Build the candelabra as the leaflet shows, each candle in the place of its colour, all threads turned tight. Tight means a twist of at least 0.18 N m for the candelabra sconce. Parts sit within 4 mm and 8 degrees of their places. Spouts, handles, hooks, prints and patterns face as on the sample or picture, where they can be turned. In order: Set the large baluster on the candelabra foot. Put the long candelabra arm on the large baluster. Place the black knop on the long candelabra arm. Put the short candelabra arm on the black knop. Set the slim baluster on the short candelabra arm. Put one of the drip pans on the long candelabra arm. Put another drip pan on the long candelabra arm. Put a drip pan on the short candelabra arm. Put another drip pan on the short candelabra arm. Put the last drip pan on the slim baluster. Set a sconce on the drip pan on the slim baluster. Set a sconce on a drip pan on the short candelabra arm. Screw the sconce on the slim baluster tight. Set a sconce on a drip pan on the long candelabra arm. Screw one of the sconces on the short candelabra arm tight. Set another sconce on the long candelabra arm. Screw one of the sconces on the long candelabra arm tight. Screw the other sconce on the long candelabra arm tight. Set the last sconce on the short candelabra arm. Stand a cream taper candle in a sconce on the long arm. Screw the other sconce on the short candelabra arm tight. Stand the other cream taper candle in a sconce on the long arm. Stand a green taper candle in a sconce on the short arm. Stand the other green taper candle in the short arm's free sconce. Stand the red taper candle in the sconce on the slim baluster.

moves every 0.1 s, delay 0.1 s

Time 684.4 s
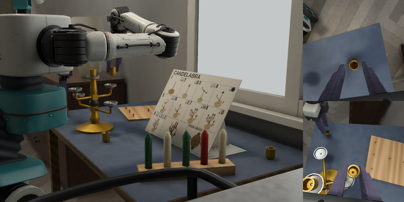C511 R453544624479584551593500538028e508510531 L391586662500600500461500592044e323505631

R496508497
hold
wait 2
R501500499
R501501497
R501501496
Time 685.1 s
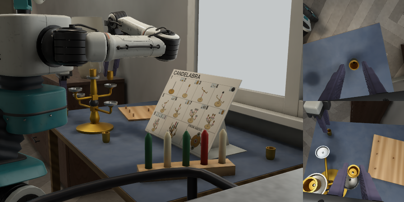C511 R452546623479583551593500538028e509512530 L391586662500600500461500592044e323505631

R501502495
R501502495
R501502495
R501503496
R501503496
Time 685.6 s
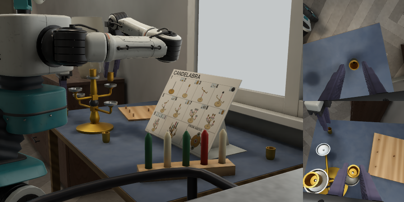C511 R453547620479583551593500538028e510513528 L391586662500600500461500592044e323505631

R500504497
R500505499
R500505500
R500505500
R500505499
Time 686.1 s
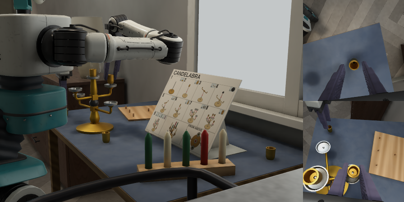C511 R453550619479583551593500538028e511514527 L391586662500600500461500592044e323505631

R500505500
R500504500
hold
hold
R501501500500500500511 L501506501
